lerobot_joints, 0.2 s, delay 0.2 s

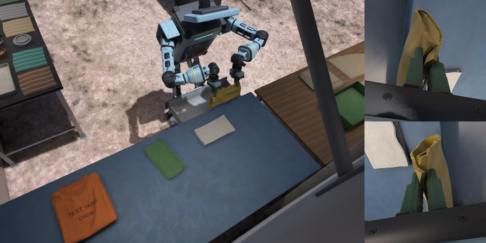R joints 92 30 -67 108 57 -101 -21, 524 -119 967, 34 -1 -94, -94 0 -34, 8. L joints 112 28 -92 107 69 -84 -10, 524 89 969, 35 0 -94, 94 1 35, 8. Torso joints 442. Base. Camera 1365 -975 2323, -46 32 -83, 50 86 6
{"right_j1.pos": 91.9, "right_j2.pos": 29.6, "right_j3.pos": -67.3, "right_j4.pos": 108.2, "right_j5.pos": 57.0, "right_j6.pos": -100.6, "right_j7.pos": -21.4, "right_grip.pos": 8, "left_j1.pos": 112.2, "left_j2.pos": 28.4, "left_j3.pos": -92.0, "left_j4.pos": 106.5, "left_j5.pos": 69.3, "left_j6.pos": -83.9, "left_j7.pos": -9.9, "left_grip.pos": 7, "t1.pos": 442.4, "forward.pos": 0.0, "left.pos": 0.0, "turn_left.pos": 0.0}

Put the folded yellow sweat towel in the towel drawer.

{"right_j1.pos": 91.8, "right_j2.pos": 29.6, "right_j3.pos": -67.4, "right_j4.pos": 108.3, "right_j5.pos": 56.8, "right_j6.pos": -100.5, "right_j7.pos": -21.2, "right_grip.pos": 5, "left_j1.pos": 112.2, "left_j2.pos": 28.4, "left_j3.pos": -92.0, "left_j4.pos": 106.6, "left_j5.pos": 69.2, "left_j6.pos": -83.9, "left_j7.pos": -9.9, "left_grip.pos": 4, "t1.pos": 442.4, "forward.pos": 3.5, "left.pos": -65.3, "turn_left.pos": 0.0}
